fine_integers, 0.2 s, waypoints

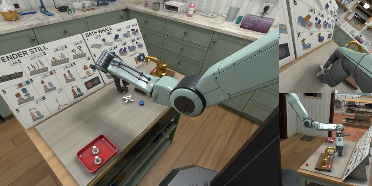R 379 -547 31, -3 -4 -100, -66 -75 5, 9, tips 19 34 149, 21 73 150, 8 52 83, -13 49 73. Base. Camera 466 115 561, -20 -73 -65, -97 23 4
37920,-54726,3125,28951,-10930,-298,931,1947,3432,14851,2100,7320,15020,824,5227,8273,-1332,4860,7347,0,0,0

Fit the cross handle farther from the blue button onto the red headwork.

37924,-54740,3857,28862,-11134,-264,0,2003,3956,14745,2161,6742,14879,821,5235,8003,-1333,4910,7136,17,0,10
